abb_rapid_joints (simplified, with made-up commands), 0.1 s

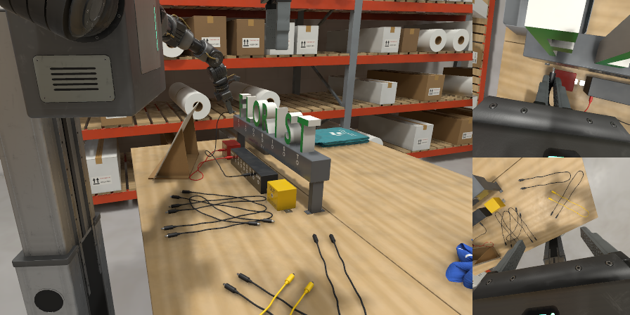R joints 152 7 -126 123 -34 39 -154, 379 -76 534, 0 0 -100, 0 -100 0, 110. L joints 63 90 -96 59 -37 6 80, 325 885 232, 29 32 -90, 25 -93 -26, 10. Torso joints 918. Base. Camera 270 -728 530, 5 95 -32, 100 -5 -1
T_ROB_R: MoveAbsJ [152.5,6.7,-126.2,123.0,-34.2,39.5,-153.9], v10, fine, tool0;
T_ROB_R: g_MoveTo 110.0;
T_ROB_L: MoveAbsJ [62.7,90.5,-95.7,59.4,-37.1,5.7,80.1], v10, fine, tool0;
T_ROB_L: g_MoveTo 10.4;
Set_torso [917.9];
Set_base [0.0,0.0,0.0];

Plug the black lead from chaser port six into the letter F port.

T_ROB_L: MoveAbsJ [62.8,90.5,-95.7,59.5,-37.1,5.6,80.1], v10, fine, tool0;
T_ROB_L: g_MoveTo 0.0;
